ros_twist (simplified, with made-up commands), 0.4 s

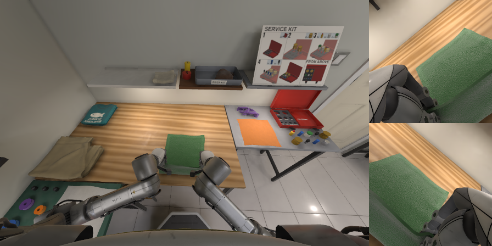R 398 -98 94, -4 0 -100, 100 3 -4, 0, tips 17 40 135, 26 54 136, 6 53 136, -11 51 132. L 411 115 94, -4 0 -100, -99 12 4, 0, tips 17 -42 134, 26 -54 136, 7 -54 136, -11 -51 131. Base. Head 0 48. Camera 131 0 737, 67 0 -75, 0 -100 0

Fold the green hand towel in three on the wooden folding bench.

right_twist: {linear: {x: 0.054, y: -0.005, z: -0.016}, angular: {x: 0.00, y: 0.34, z: 0.00}}
right_gripper: {position: 0.000}
right_thumb: {thumb_x: 0.000, thumb_y: 0.000, thumb_z: 0.000}
right_index: {index_x: 0.000, index_y: 0.000, index_z: 0.000}
right_middle: {middle_x: 0.000, middle_y: 0.000, middle_z: 0.000}
right_ring: {ring_x: 0.000, ring_y: 0.000, ring_z: 0.000}
left_twist: {linear: {x: 0.055, y: -0.002, z: -0.013}, angular: {x: 0.05, y: 0.34, z: 0.00}}
left_gripper: {position: 0.000}
left_thumb: {thumb_x: 0.000, thumb_y: 0.000, thumb_z: 0.000}
left_index: {index_x: 0.000, index_y: 0.000, index_z: 0.000}
left_middle: {middle_x: 0.000, middle_y: 0.000, middle_z: 0.000}
left_ring: {ring_x: 0.000, ring_y: 0.000, ring_z: 0.000}
cmd_vel: {linear: {x: 0.000, y: 0.000}, angular: {z: 0.000}}
head: {pan: 0.00, tilt: 0.00}
